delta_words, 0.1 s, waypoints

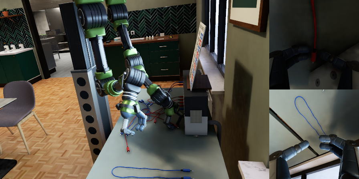R -46 468 701, 14 99 -9, 64 -2 77, 24, tips 0 -21 129, 12 20 130, -12 20 131. L 173 679 1049, 11 99 -9, 89 -6 45, 24, tips 0 21 129, 12 -19 128, -12 -21 130. Base. Camera 679, -4 36 93, 99 11 0

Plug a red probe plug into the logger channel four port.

R right 1 ccw 1 open 1t500500501i500500500m500500500 L left 1 down 7 away 2 tipaway 0 close 7t500496501i500502502m500505500 B500500500
